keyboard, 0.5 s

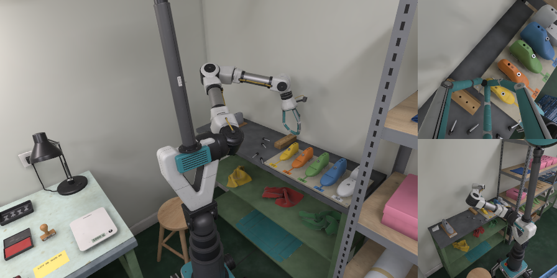R 415 704 1242, 27 95 -16, -66 6 -75, 7, tips 0 -20 200, 6 2 198, -4 2 198. Base. Camera 813, -4 49 87, 100 9 0

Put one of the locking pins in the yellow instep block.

> a37 f8 s33 k24 e2 l21 x7
